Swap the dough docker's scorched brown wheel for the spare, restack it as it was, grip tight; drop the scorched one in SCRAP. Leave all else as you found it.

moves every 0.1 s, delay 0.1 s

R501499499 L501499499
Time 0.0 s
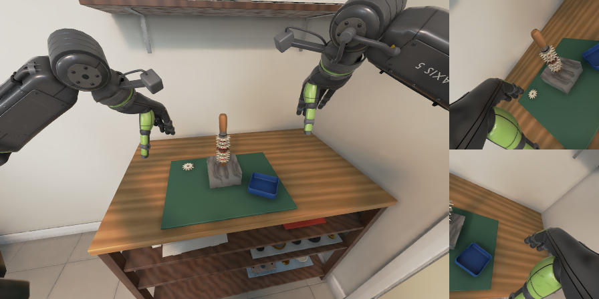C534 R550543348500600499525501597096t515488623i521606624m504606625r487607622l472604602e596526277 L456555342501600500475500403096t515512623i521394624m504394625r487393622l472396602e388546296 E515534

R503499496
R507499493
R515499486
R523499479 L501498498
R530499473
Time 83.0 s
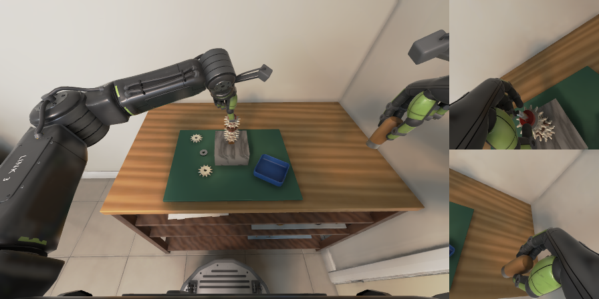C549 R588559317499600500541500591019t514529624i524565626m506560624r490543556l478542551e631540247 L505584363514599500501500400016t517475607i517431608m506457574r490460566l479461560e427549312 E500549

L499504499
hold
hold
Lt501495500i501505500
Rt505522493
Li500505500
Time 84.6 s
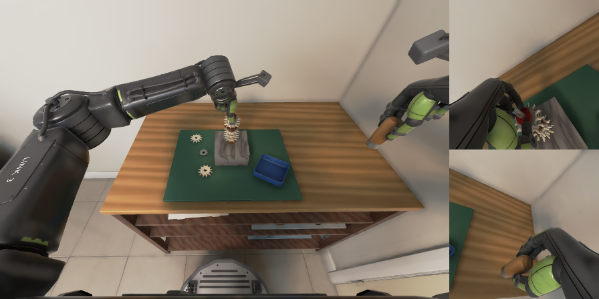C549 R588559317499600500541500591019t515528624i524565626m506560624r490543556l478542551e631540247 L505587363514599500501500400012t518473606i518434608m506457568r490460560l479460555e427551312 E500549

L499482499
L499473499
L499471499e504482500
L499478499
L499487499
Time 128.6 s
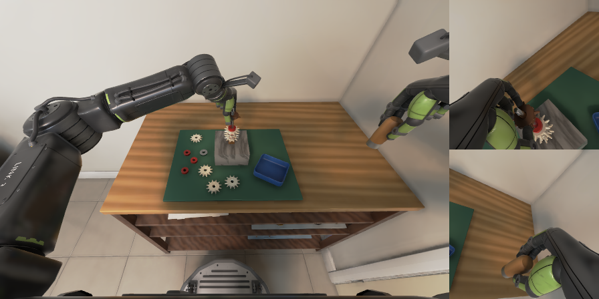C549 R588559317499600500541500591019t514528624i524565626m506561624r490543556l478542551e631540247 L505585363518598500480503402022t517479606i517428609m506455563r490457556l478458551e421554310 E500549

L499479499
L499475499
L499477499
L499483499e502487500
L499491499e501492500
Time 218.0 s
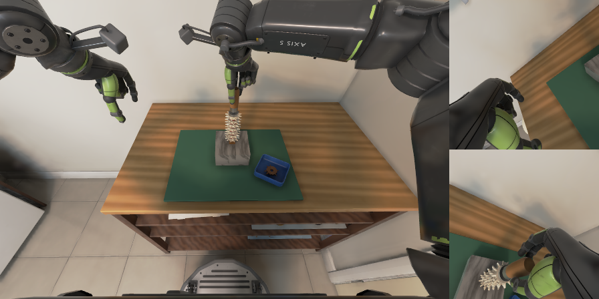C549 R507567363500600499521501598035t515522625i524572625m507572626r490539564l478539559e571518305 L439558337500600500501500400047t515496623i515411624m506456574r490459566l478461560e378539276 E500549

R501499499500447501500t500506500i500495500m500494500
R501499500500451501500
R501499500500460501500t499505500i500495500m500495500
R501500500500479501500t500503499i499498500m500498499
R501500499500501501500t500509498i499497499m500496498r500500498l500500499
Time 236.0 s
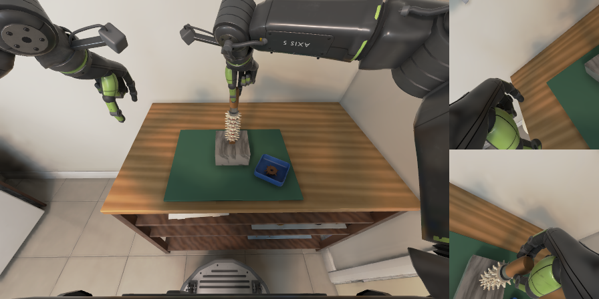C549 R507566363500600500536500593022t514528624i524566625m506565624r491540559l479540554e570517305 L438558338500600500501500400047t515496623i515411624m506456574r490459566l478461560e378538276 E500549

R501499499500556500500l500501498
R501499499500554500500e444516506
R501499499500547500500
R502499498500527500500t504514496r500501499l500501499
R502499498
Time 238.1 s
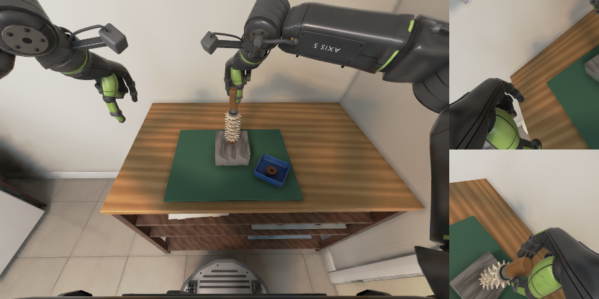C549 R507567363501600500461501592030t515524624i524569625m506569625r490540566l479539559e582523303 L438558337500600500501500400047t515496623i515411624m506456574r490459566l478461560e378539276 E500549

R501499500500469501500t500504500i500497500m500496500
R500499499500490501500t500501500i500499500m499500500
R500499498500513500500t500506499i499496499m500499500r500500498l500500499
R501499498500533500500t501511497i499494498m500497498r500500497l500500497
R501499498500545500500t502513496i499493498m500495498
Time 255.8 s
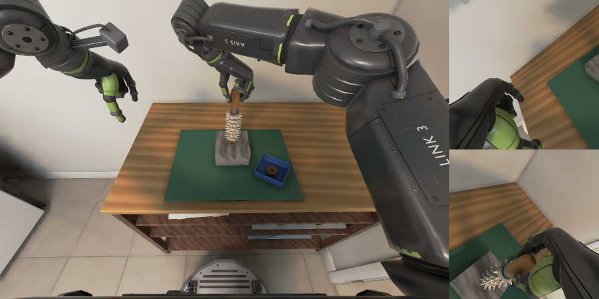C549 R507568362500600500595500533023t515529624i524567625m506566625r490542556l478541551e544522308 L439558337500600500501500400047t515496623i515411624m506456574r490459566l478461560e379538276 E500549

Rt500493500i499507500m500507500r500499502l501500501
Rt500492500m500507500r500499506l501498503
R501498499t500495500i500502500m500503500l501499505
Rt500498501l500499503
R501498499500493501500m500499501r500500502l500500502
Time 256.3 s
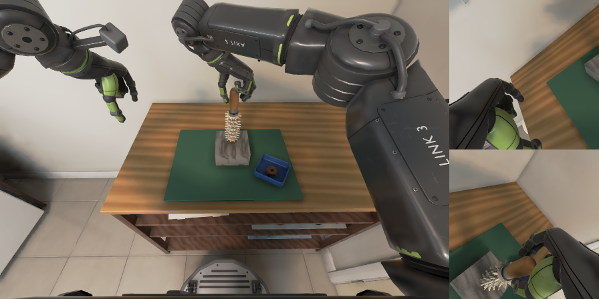C549 R507569363500600500594500533038t515521624i523574625m506573625r490541562l479540555e544522308 L439558337500600500501500400047t515496623i515411624m506456574r490459566l478461560e379538276 E500549

R501499499500479501500r500500502l500500502e519489498
R502499499500470500500r500500502
R502499498500467500500r500500502l500500502
R501499498500474500500r500500502
R501498499501488500500l501500502
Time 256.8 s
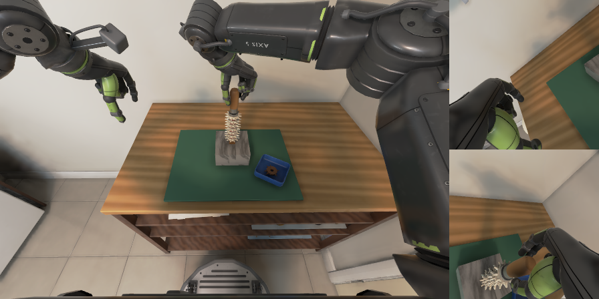C549 R507569363500600500571500570037t515520625i523573625m506573626r490541565l478539558e555518307 L439558337500600500501500400047t515496623i515411624m506456574r490459566l478461560e379538276 E500549

hold
R500499499500500500500
hold
hold
hold
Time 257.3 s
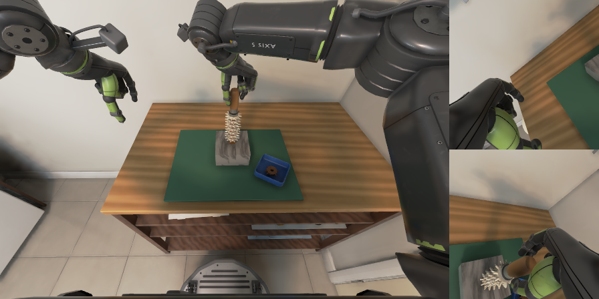C549 R507569363500600500567500574037t515520625i523573625m506573626r490541566l479539559e558517306 L438559337500600500501500400047t515496623i515411624m506456574r490459566l478461560e379539276 E500549

hold
R502500499
hold
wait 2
R501498499t501505499i500498500m500497499
Rt501515497i500494499m500493498r500500498l500500498
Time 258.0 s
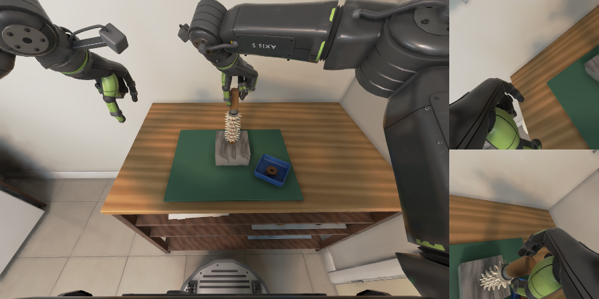C549 R507569363500600500567500574037t515520625i523573625m506573626r490541566l479539559e558518306 L439558337500600500501500400047t515496623i515411624m506456574r490459566l478461560e379539276 E500549

R500498499t500510500i500490500m500489500r500499500l500499500
Rt500497501i500489501m500490501l500500501
Rt501504499i500499499m500499499r500500501l500500501
Rt503522492i499496497m499496496r500501498l500501498
Rt504536485i498491495m499491494r500500497
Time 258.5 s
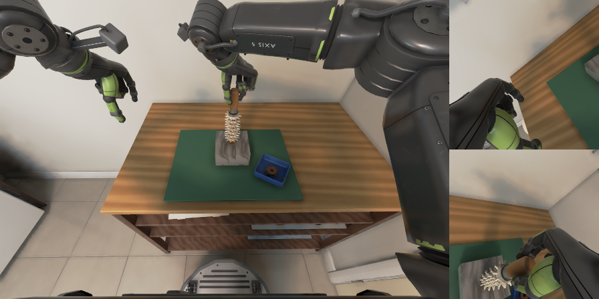C549 R507568363500600500567500574024t515525625i524564626m506563626r490540566l479539560e558517306 L439558337500600500501500400047t515496623i515411624m506456574r490459566l478461560e379539276 E500549

R501499499500501501500t504533486i498485495m499487494r500500497l501500497
R502498499500507501500t504532486i498482494m500484493r500500497l501501498
R502498499500513500500t504532486r500500497l501501498
R501498499500516500500r500500497l500500498
R501498499500517500500i497483495r500500497l500500498
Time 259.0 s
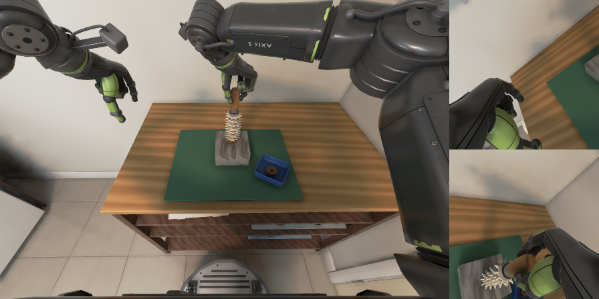C549 R507569363500600500574500567020t515531623i524566625m506565624r490540561l479540556e555518307 L438558337500600500501500400047t515496623i515411624m506456574r490459566l478461560e378539276 E500549

R501498499500517500500
R501498499500517500500t506533485r500501498l500501498
R501498499500517500500
R501498498500515500500e485512503
R502499498501509500500i497483494r499501499l500501498
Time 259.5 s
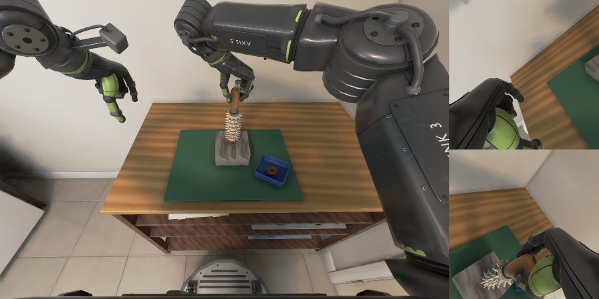C549 R507569363500600499591500540020t514531623i524566625m506565624r490541558l479541553e546520307 L439558337500600500501500400047t515496623i515411624m506456574r490459566l478461560e379538276 E500549

R502499499
R502498499500501500500
Rr500501499
hold
Rt504526490i498487496m499488495
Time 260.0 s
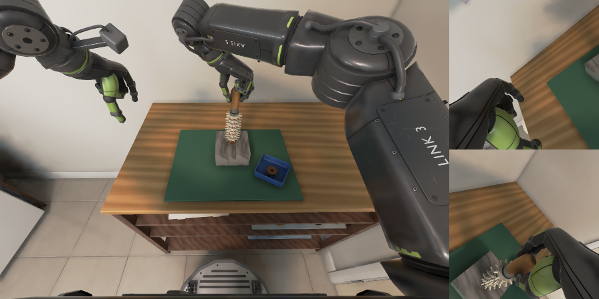C549 R507569363500600500595500532020t515530623i524566625m506565624r490542556l478542551e544523308 L439558337500600500501500400047t515496623i515411624m506456574r490459566l478461560e379538276 E500549

Rt501509498i499496499m500496499
Rt500499500i500501500m500501500r500499501
R501499498t500497500i500503500m500503500
Rt500496500i500505500m500505500
Rt500493500i500507500m500507500r500500503l500498504
R501499499i500503500m500504500r500499503l500499503
Rr500499507l501498505
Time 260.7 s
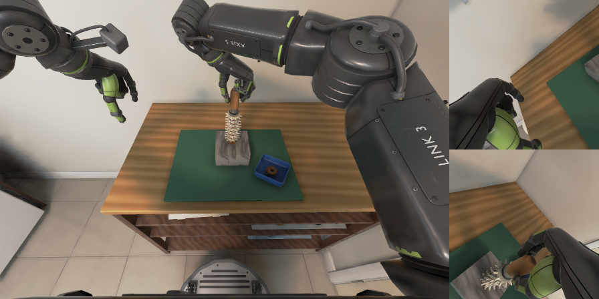C549 R507569363500600500595500532032t514524624i524572625m506571625r490541558l478541552e544523308 L439558337500600500501500400047t515496623i515411624m506456574r490459566l478461560e379538276 E500549

R501499499500497500500l500500503
R501499499500486500500t501500501m500500501r500500504l500500503e512492498
R501499499500474500500r500500502l500500502e523486496
R502499498500468500500r500500502
R502499498500469500500l500500501
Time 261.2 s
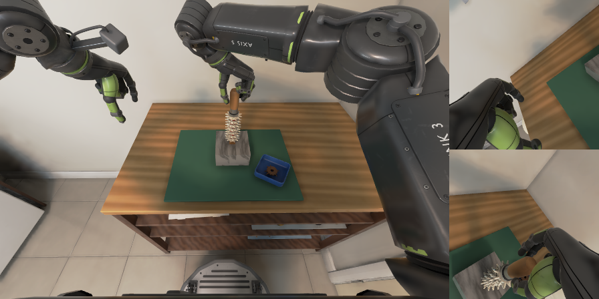C549 R507569363500600500586500551037t515521624i524573625m506573625r490540565l478540557e550519307 L439559337500600500501500400047t515496623i515411624m506456574r490459566l478461560e379539276 E500549

R501498499500480501500l500500501
hold
hold
Rl501499501
hold
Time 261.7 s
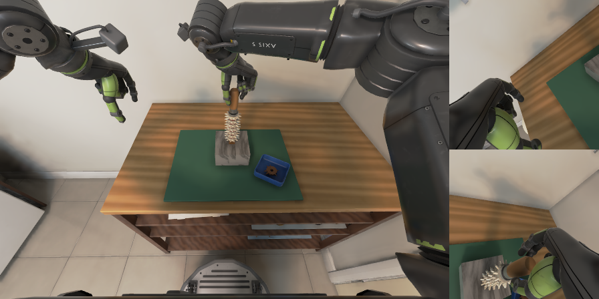C549 R506569363500600500567501575036t515521625i524573625m506573626r490540566l478540559e558518306 L438559337500600500501500400047t515496623i515411624m506456574r490459566l478461560e378539276 E500549

hold
R503499498t500504499i499499500m500498499
Rt501514497i499494499m500493498r500500497l500500498
R502499499t500510500i500490500m500489500r500500499l500500501
Rt500497501i500489501m500490501r500500501l500500501
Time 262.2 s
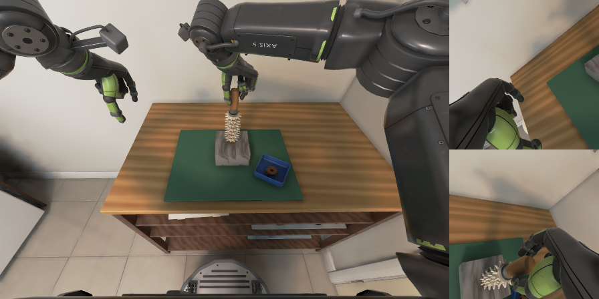C549 R507569362499600500567501574029t515526624i524571625m506570625r490540566l479539559e558518306 L439558337500600500501500400047t515496623i515411624m506456574r490459566l478461560e378539276 E500549

Rt500502500i500499500m500500499r500500501l500500501
Rt502521493i499497498m500497497r500500498l500500498
Rt504536485i498491495m499492494r500500497l501500497
R501499499500501500500t504534485i498485495m499487494r500500497
R501499499501507500500t504533485i497482494m499484494r500500497l501501497
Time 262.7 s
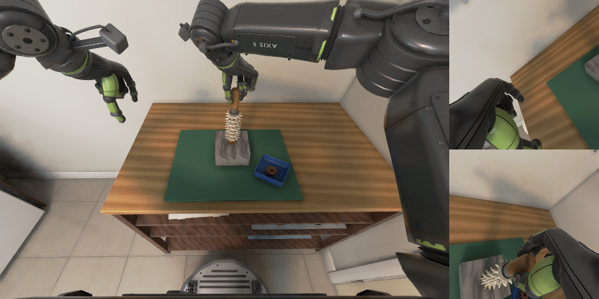C549 R507569362499600499567501574021t516531623i524568625m506566624r490540564l479539558e558518306 L439559337500600500501500400047t515496623i515411624m506456574r490459566l478461560e379539276 E500549

R502499499501513500500i497481494r500500497
R502499499500516500500m500484494r500500497l500500498
R501499499499517500500r500500497l500500498
R501499499500517500500
R502499499500517500500t504533485i498482494r500501498l500501498
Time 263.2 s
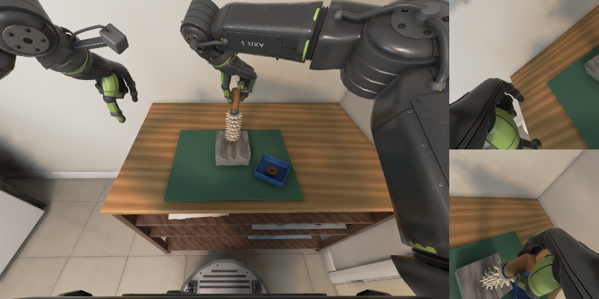C549 R507569363500600500582500557020t515531623i523567625m505565624r490540560l479540554e552519307 L439559337500600500501500400047t515496623i515411624m506456574r490459566l478461560e379539276 E500549

R502499499500517500500
R502499499500516500500e485513503
R502499499500509500500r499501499l500501499
R502499499500503500500
hold
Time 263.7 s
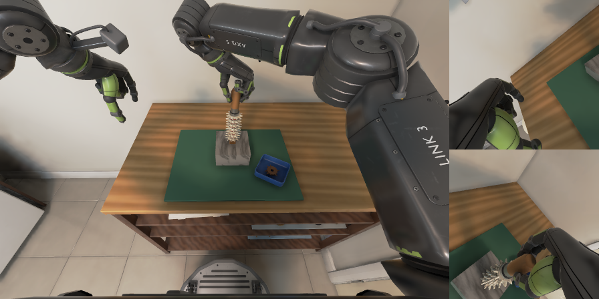C549 R507569363500600500594500533020t515531623i524567625m505565624r490541557l478541552e545523308 L439559337500600500501500400047t515496623i515411624m506456574r490459566l478461560e379538276 E500549

Rr500501499l500501499
Rt503526490i498487496m500489495l500500499
Rt501509498i499495499m500496499l500499500
Rt500499500i500501500m500501500r500499501l500499501
Rt500497500i500503500m500503500
Rt500496500i500505500m500505500
Rt500493500i500507500m500507500r500499502l501499502
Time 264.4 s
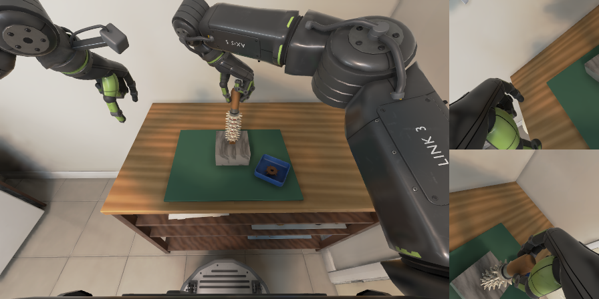C549 R507569363500600500595500532025t515527624i524568625m505566625r490541557l478541552e544523308 L439558337500600500501500400047t515496623i515411624m506456574r490459566l478461560e379538276 E500549

Rt500492500i500502500r500499506l501498503
Rt500496500m501503500l501499505
R501499498500498500500i500499500
R501498498500486501500r500500502l500500503e512491498
R501498499501473501500r500500502
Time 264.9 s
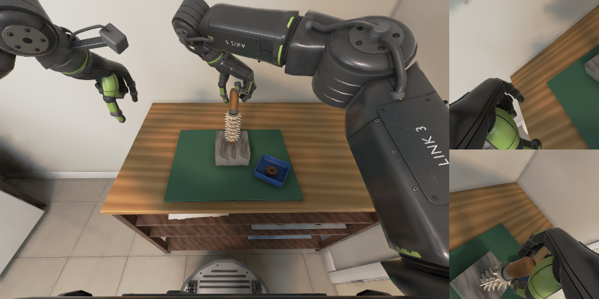C549 R507569362500600500594500534037t515520624i524573625m506573625r490540563l479539557e544523308 L439558337500600500501500400047t515496623i515411624m506456574r490459566l478461560e379539276 E500549

R502499499501468500500r500500502l500500502e530487496
R502499498500469500500r500500502
R501498499500480500500
hold
R500499499
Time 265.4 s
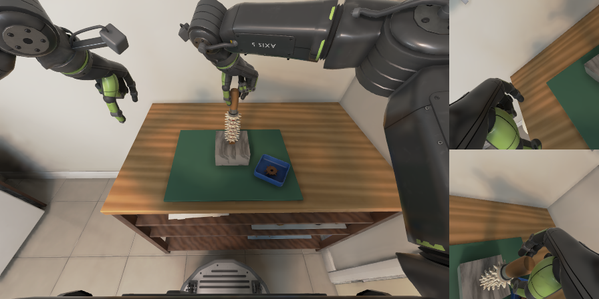C549 R507569363500600500567500574037t515520624i524573625m506573625r490540566l478539559e558517306 L439558337500600500501500400047t515496623i515411624m506456574r490459566l478461560e378539276 E500549

hold
Rt500504500i500497500m500496500
R501499499t500508499m500497500r500500499
Rt500503500i500497500m500497500r500501500
Rt500509501i500489501m500489501r500500501
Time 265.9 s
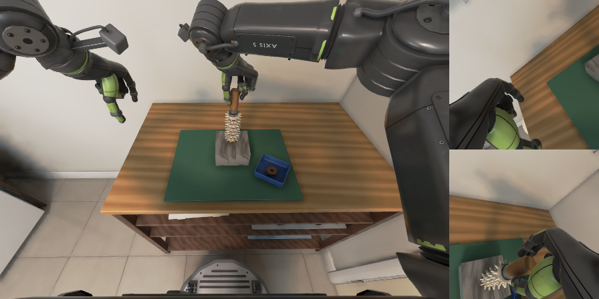C549 R507569363500600500567500574031t515524624i524570625m506570625r490540566l478539559e558517306 L439559337500600500501500400047t515496623i515411624m506456574r490459566l478461560e379539276 E500549

Rt500509501i500490500r500500501
Rt500503499i500500499m500500499r500500499
Rt502518494i498496497m500497496r500500497l501500498
Rt504530487i498488495m499490493
R501499499500501500500t504532486i498483494m499486493r500500497l501500497
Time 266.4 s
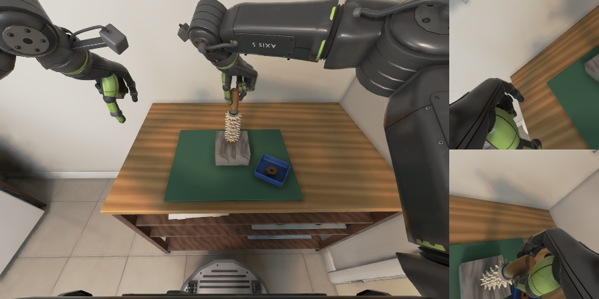C549 R507569363500600500567500574023t515529624i524567625m506566625r490540565l479539559e558517306 L439559337500600500501500400047t515496623i515411624m506456574r490459566l478461560e379539276 E500549

R501498499500507500500t504533486i497479493m499482493r500500497
R501498499500513500500t504532486r500500497l501500498
R501498499500516500500r500500497l500500498
R501499499500517500500t505533485m500484493r500500497l500500498
R501499499500517500500
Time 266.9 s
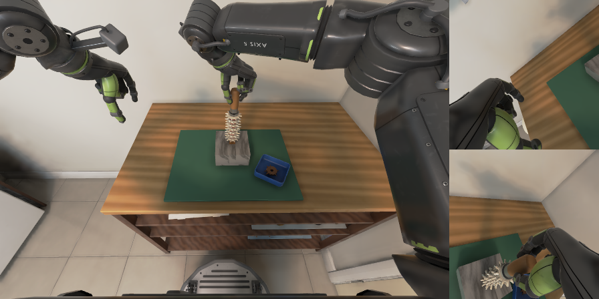C549 R507569363500600500578500563020t515530624i524566625m505564625r490540561l479540555e553518307 L438559337500600500501500400047t515496623i515411624m506456574r490459566l478461560e379539276 E500549

R501498498500517500500i498481493r500501497l500501498e483509502
R502498499500517500500
R502499499500516500500e484511502
R502499499500510500500t508534485i496483494r499501499l500501499
hold
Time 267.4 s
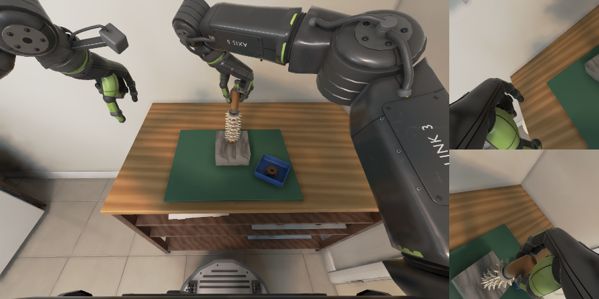C549 R507569363500600500593500535019t512530624i525564625m506565625r490541557l479540552e545522308 L439558337500600500501500400047t515496623i515411624m506456574r490459566l478461560e379538276 E500549

hold
Rt508527490i497487496m500487495r500501499
Rt503509498i499495499m500496499r501500500
Rt500499500i500501500m500501500r500499500
Rt500497500i500503500m500503500
Rt500496500i500505500m500505500
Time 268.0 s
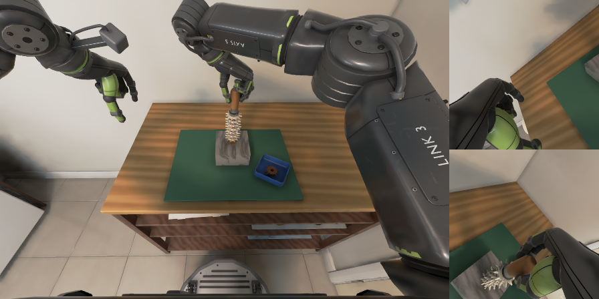C549 R507569363500600500594500533023t511527624i525566625m506566625r490541557l478541552e544522308 L439558337500600500501500400047t515496623i515411624m506456574r490459566l478461560e379538276 E500549

Rt502492500i500509500m500509500r500499502l501498503
Rt503493500i499505500m500505500r500499506
Rt503497500l500499505
R500499498501498500500r500500503
R501499499501486500500r500500502l500500504
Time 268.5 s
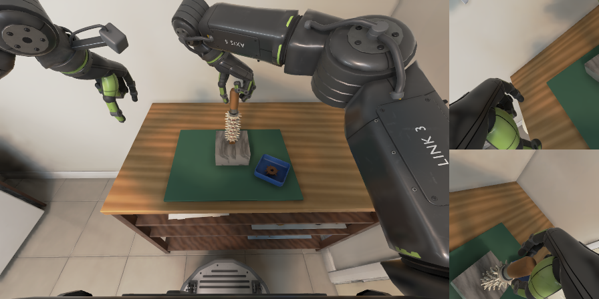C549 R507569363500600500594500533038t514520624i524573625m506573625r490540562l478539556e544522308 L439558337500600500501500400047t515496623i515411624m506456574r490459566l478461560e379538276 E500549

R501498499500473500500t501501500r500500502e524487497
R502498498500468500500r500500502
R502498498500469500500r500500502
R501499499500481501500
R501499499500493501500r500501501
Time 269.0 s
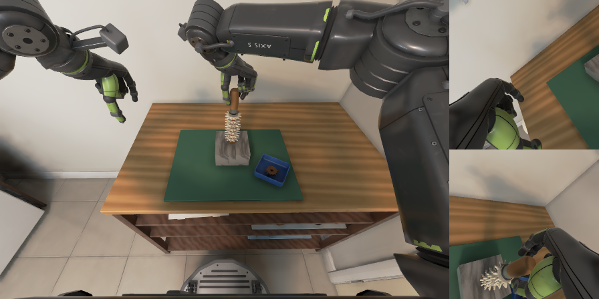C549 R507569363500600500568500573037t515521624i524573625m506573625r490540565l478539559e556518307 L439558337500600500501500400047t515496623i515411624m506456574r490459566l478461560e378539276 E500549

R500499499500499500500
hold
Rt500504500i500496500m500496500
R502499499t501508499m500496499
Rt500503500m500497500
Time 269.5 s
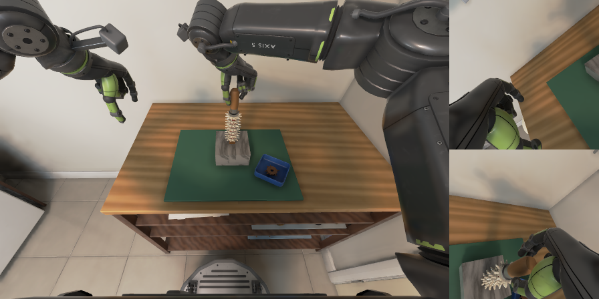C549 R507569363500600500567500575033t515523624i524571625m506571625r490540566l478539559e558518306 L438559337500600500501500400047t515496623i515411624m506456574r490459566l478461560e379539276 E500549

Rt501510498i499495499m500495499r500500499l501500499
Rt501519495i499490498m500490498r500500497l501500497
Rt503528490i498486496m500487495
R502499499500501500500t503531487i498484495m499486494r500500497l500500497
R502499499500507500500m499486494r500500497
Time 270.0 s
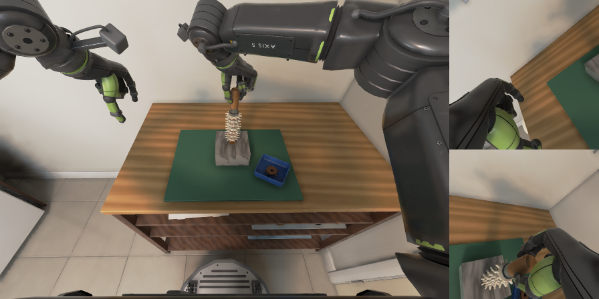C549 R507569363500600500567500574021t515530623i524567625m506566624r490540563l479540556e558518306 L439559337500600500501500400047t515496623i515411624m506456574r490459566l478461560e379539276 E500549

R502499499500514500500t503525491m499487496l501501498
R501499499500517500500r500500497l501501498
R501499499500517500500t506529488i498484495m500485494l500501498
R502499498500517500500t508533485i498483494m500483492r500501497l500500498
R502499498500517500500l500500498
